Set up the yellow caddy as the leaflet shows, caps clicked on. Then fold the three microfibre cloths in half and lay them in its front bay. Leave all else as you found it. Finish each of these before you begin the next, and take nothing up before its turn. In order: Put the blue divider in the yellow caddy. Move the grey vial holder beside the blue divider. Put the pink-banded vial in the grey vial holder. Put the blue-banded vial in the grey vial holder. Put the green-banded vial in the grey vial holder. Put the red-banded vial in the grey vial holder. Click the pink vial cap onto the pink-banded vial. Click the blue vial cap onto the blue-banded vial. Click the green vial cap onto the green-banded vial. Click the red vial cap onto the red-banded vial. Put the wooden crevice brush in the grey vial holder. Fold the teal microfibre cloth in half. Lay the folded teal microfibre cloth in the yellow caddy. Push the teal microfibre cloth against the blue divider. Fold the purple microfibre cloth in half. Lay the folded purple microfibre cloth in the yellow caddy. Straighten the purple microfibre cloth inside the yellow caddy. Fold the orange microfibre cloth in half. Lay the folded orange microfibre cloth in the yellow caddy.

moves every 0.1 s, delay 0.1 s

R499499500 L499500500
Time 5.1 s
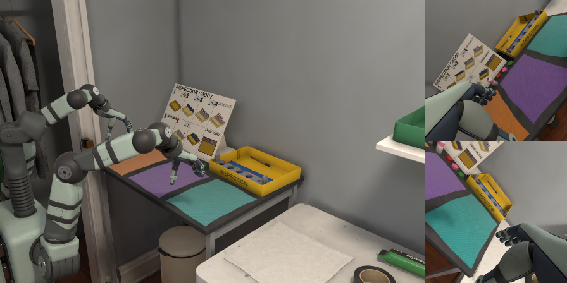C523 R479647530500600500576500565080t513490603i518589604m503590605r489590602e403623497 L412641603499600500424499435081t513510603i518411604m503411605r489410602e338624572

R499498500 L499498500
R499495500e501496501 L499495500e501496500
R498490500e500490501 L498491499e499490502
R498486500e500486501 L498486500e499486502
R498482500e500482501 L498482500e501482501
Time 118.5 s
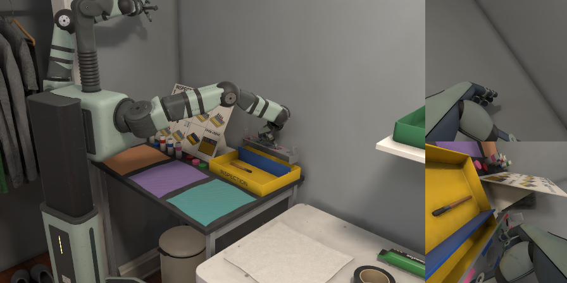C523 R559663636525594522433500575048t513498605i513580606m505538553r492536547e512593578 L430535709526558577519575437080t512507604i518415606m503414605r489414602e363539632

hold
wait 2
R497498499
hold
R497498500
hold
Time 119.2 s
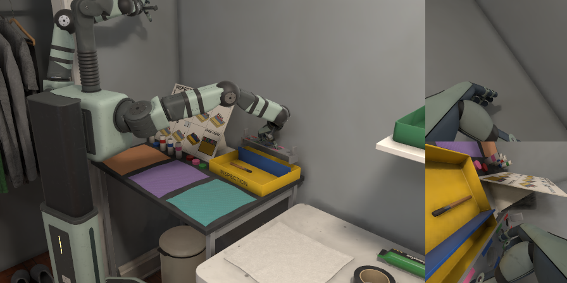C523 R559663636526594523433500575048t513498605i513580606m505538553r492536547e512592578 L430535709526558577519575437080t512507604i518415606m503414605r489414602e363539632

hold
R498500499
R498502498
R498503497
R498503497
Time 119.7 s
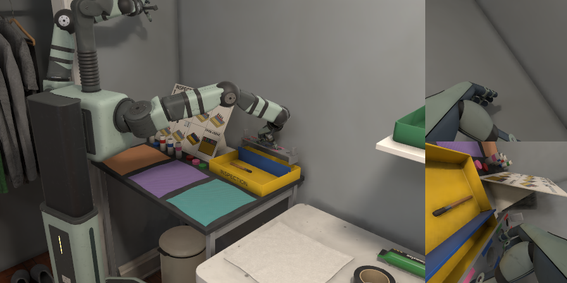C523 R559663636526594523433500575048t513498605i513580606m505538553r492536547e512592578 L430535709526558577519575437080t512507604i518415606m503414605r489414602e363539632

R499503498
R499503499
R498503500
R497503500
R497503499
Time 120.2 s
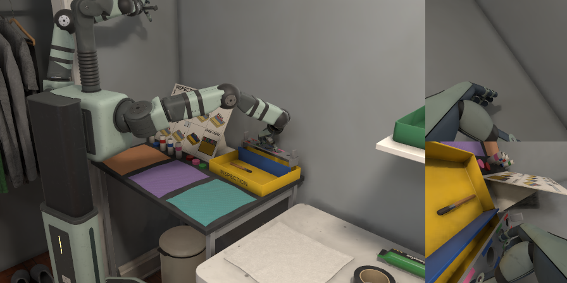C523 R559666636526594523433500575048t513498605i513580606m505538553r492536547e513594578 L430535709526558577519575437080t512507604i518415606m503414605r489414602e363539632

R498504499
R498504499
R498503499
R498503500
R498503500
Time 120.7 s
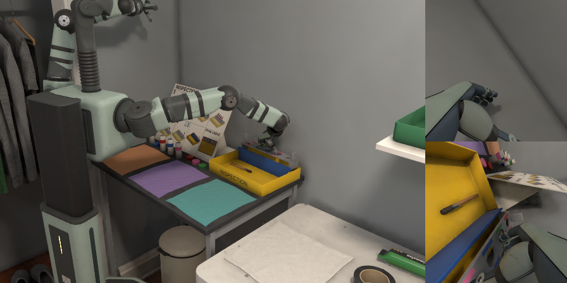C523 R559669635526594523433500575048t513498605i513580606m505538553r492536547e513596578 L430535709526558577519575437080t512507604i518415606m503414605r489414602e363539632

R498503499
R498503499
R498503499
R498504499
R498504499
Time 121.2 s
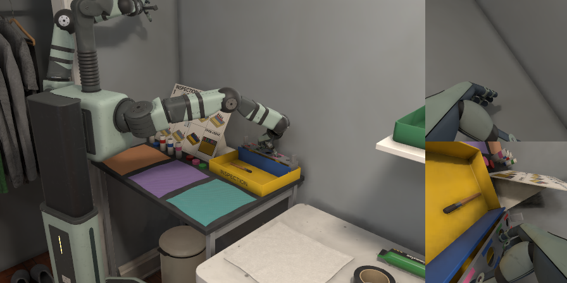C523 R559671635526594523433500575048t513498605i513580606m505538553r492536547e513598578 L430535709526558577519575437080t512507604i518415606m503414605r489414602e363539632

R498503500
R498503500
R498503499
R498503499
R498503500
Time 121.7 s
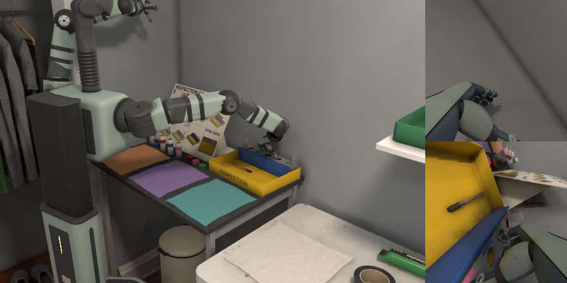C523 R559674635526594523433500575048t513498605i513580606m505538553r492536547e513600579 L430535709526558577519575437080t512507604i518415606m503414605r489414602e363539632

R498503499
R497504499
R497504499
R498503500
R498503500
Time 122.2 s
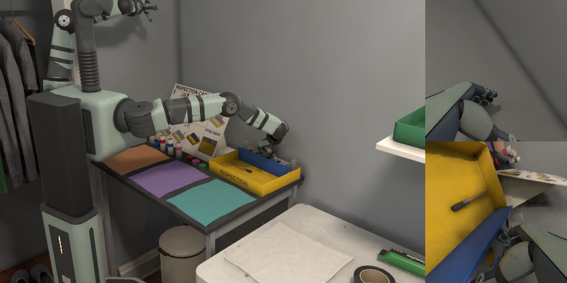C523 R559677635526594523433500575048t513498605i513580606m505538553r492536547e514602579 L430535709526558577519575437080t512507604i518415606m503414605r489414602e363539632

R497503499
R498503499
R498503499
R498503499
R498503500
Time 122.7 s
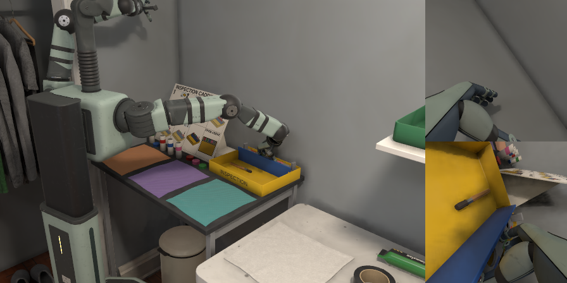C523 R559680635526594523433500575048t513498605i513580606m505538553r492536547e514604579 L430535709526558577519575437080t512507604i518415606m503414605r489414602e363539632

R498504500
R498504499
R498498499
hold
hold
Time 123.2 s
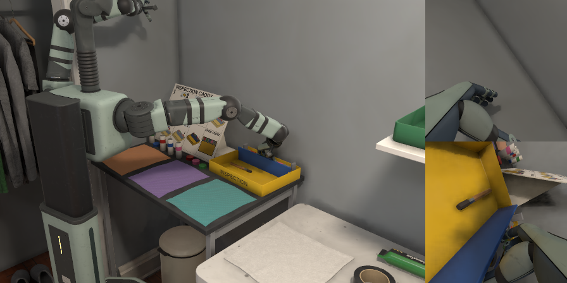C523 R559680635526594523433500575048t512498605i512580606m505538553r492536547e514605579 L430535709526558577519575437080t512507604i518415606m503414605r489414602e364539632

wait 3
Rt501510501i500490501
Rt500501500i500499500
Rt500499500i500501500
hold
Rt500499500
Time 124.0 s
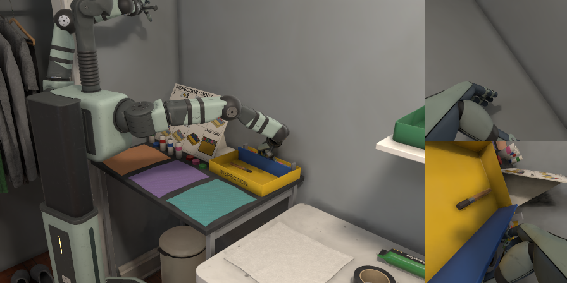C523 R559681635526594523433500575052t512496605i513582606m505538553r492536547e514605579 L430535709526558577519575437080t512507604i518415606m503414605r489414602e364539632

Ri500500501
Rt500496499i500504499
Rt500494498i500506498m500499504r500499504
Ri500506498m500498506
Rt500497499m500499506r500499504
Ri500503499m500500505r500499504
